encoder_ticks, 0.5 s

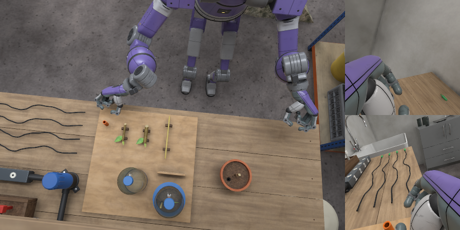R joints 46 33 -3 116 -20 -101 120, 533 -440 915, 73 -24 -64, -31 -95 0, 17, tips 17 25 106, 17 70 107, 6 44 74, -10 40 66. L joints 58 21 -8 135 -6 -104 94, 556 248 1031, 77 -28 -57, -35 -94 0, 11, tips 17 -29 107, 17 -65 108, 6 -44 74, -10 -40 66. Torso joints 369. Base. Camera 772 -166 1859, -26 -1 -97, -10 100 1
2568,2421,2009,3373,1823,893,3412,17,17,25,106,17,70,107,6,44,74,-10,40,66,2712,2288,1962,3580,1980,868,3118,11,17,-29,107,17,-65,108,6,-44,74,-10,-40,66,369,0,0,2048

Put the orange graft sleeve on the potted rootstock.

2572,2409,1999,3316,1813,943,3432,17,17,25,106,17,70,108,6,44,74,-10,40,66,2712,2288,1962,3580,1981,869,3118,11,17,-28,106,17,-65,108,6,-44,75,-10,-40,67,369,0,0,2048
